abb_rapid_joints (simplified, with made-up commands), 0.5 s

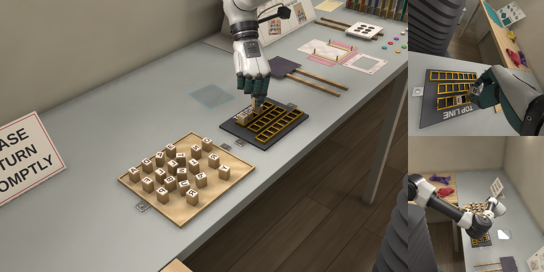R joints -14 63 91 101 -71 -89, 296 -449 76, 1 -1 -100, 21 98 0, 7, tips 15 31 124, 16 61 125, 7 45 63, -10 42 56, -22 42 51. Torso joints 456. Base. Camera 737 274 604, -31 -74 -60, -91 41 -3
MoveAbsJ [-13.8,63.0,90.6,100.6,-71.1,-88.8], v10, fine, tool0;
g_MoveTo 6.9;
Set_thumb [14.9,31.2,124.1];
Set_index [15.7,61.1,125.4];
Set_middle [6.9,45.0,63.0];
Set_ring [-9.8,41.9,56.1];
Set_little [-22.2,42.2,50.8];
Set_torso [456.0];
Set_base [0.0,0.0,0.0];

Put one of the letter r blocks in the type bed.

MoveAbsJ [-16.7,62.6,92.4,96.3,-88.4,-114.5], v150, fine, tool0;
g_MoveTo 0.0;
Set_thumb [16.0,43.7,120.5];
Set_index [17.5,48.9,121.6];
Set_middle [6.8,45.0,63.0];
Set_ring [-9.9,42.1,56.0];
Set_little [-21.9,42.2,50.7];
Set_base [0.0,-0.2,0.0];
